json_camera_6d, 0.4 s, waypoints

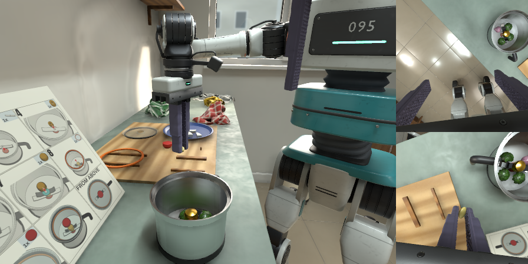R -43 33 534, -1 94 34, -52 28 -80, 14. L 184 -55 262, -1 94 33, -75 -23 62, 128. Base. Camera 334, 1 -94 -33
{"right": {"position": [-0.043, 0.033, 0.534], "rotation": [0.852, 0.186, -0.489, -0.523, 0.283, -0.804], "gripper": 0.014}, "left": {"position": [0.184, -0.055, 0.262], "rotation": [-0.661, 0.241, -0.711, -0.750, -0.230, 0.620], "gripper": 0.128}, "base": [0.000, 0.000, 0.000]}

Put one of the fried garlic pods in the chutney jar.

{"right": {"position": [-0.002, 0.087, 0.386], "rotation": [0.831, 0.202, -0.519, -0.556, 0.271, -0.785], "gripper": 0.012}, "left": {"position": [0.184, -0.055, 0.262], "rotation": [-0.661, 0.241, -0.710, -0.750, -0.231, 0.620], "gripper": 0.128}, "base": [0.000, 0.000, 0.000]}
